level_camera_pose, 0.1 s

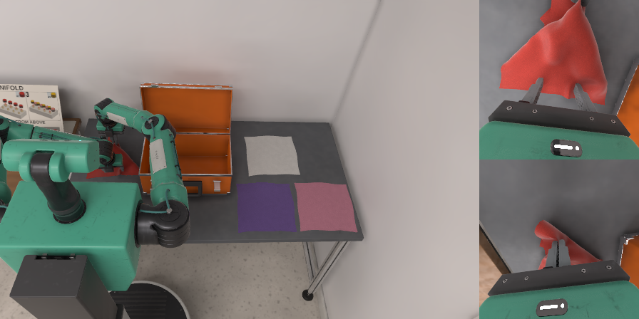R -491 1269 1126, 0 100 1, 100 0 2, 2. L -473 1306 990, -5 95 29, 99 0 16, 64. Base. Camera 1329, 6 77 64, 100 -8 0
R377817532500600501600500502002 L382826497495595529599500516064 B500500500

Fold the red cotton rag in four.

R377817532500600501600500502000 L382828497495595529599500516066
